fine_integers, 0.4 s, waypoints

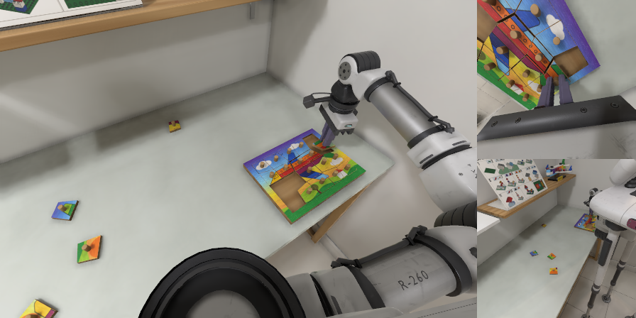R 636 -353 53, 0 0 -100, 100 -5 0, 11. Base. Camera 245 -14 507, 62 -11 -77, -18 -98 0
63586,-35325,5331,22754,21637,-64,1075,0,0,0

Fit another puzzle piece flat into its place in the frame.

63551,-35330,3553,22794,21676,46,0,1,0,0
